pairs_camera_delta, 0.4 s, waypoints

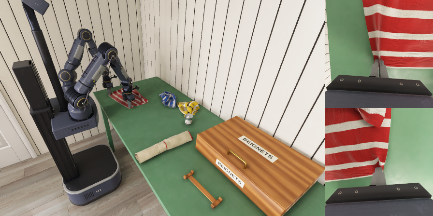R -269 -14 1454, 1 84 55, 69 39 -61, 0. L -492 -134 1641, 1 84 55, 64 42 -64, 3. Base. Camera 794, -1 -84 -55

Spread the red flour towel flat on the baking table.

R: position x=-1 y=-5 z=-3 rotation rx=-0.1 ry=-0.2 rz=+0.2 grip=+3 | L: position x=+1 y=-5 z=-4 rotation rx=-0.2 ry=+0.0 rz=+0.0 grip=-3 | base forward=+0 left=+0 turn_left=+0.0
